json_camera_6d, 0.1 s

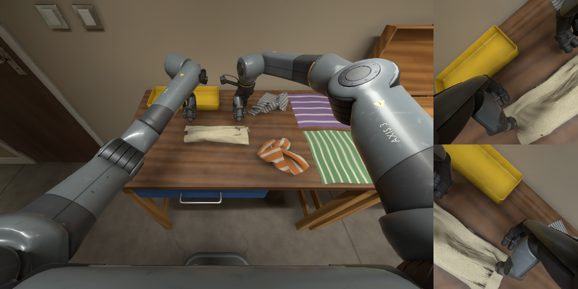R 93 -121 724, 1 92 38, 0 -38 92, 36, tips 17 20 124, 26 73 125, 6 73 124, -15 73 121. L -111 -118 720, 0 93 38, 0 38 -93, 36, tips 17 -20 124, 26 -73 124, 6 -73 125, -15 -73 121. Base. Head 0 52. Camera 1416, 0 -62 -79
{"right": {"position": [0.093, -0.121, 0.724], "rotation": [-1.000, 0.007, 0.001, -0.002, -0.381, 0.924], "gripper": 0.036, "thumb": [0.017, 0.020, 0.124], "index": [0.026, 0.073, 0.125], "middle": [0.006, 0.073, 0.124], "ring": [-0.015, 0.073, 0.121]}, "left": {"position": [-0.111, -0.118, 0.720], "rotation": [1.000, -0.002, -0.004, -0.003, 0.376, -0.927], "gripper": 0.036, "thumb": [0.017, -0.020, 0.124], "index": [0.026, -0.073, 0.124], "middle": [0.006, -0.073, 0.125], "ring": [-0.015, -0.073, 0.121]}, "base": [0.000, 0.000, 0.000], "head": [0.002, 0.907]}

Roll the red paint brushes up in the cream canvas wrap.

{"right": {"position": [0.093, -0.122, 0.726], "rotation": [-1.000, 0.007, 0.001, -0.002, -0.385, 0.923], "gripper": 0.036, "thumb": [0.017, 0.020, 0.124], "index": [0.026, 0.073, 0.125], "middle": [0.006, 0.073, 0.124], "ring": [-0.015, 0.074, 0.121]}, "left": {"position": [-0.111, -0.120, 0.723], "rotation": [1.000, -0.002, -0.004, -0.003, 0.380, -0.925], "gripper": 0.036, "thumb": [0.017, -0.020, 0.124], "index": [0.026, -0.073, 0.124], "middle": [0.006, -0.072, 0.125], "ring": [-0.014, -0.073, 0.120]}, "base": [0.000, 0.000, 0.000], "head": [0.004, 0.906]}
